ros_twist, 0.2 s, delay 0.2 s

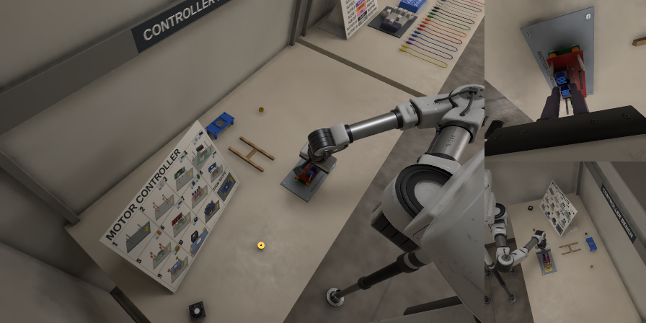R 527 -153 71, 7 -30 -95, 98 19 1, 21. Base. Camera 291 412 900, 42 -38 -83, -64 -77 2

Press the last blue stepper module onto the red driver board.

twist: {linear: {x: 0.053, y: 0.020, z: 0.169}, angular: {x: 0.06, y: 0.03, z: 0.00}}
gripper: {position: 0.030}
cmd_vel: {linear: {x: 0.000, y: 0.000}, angular: {z: 0.00}}
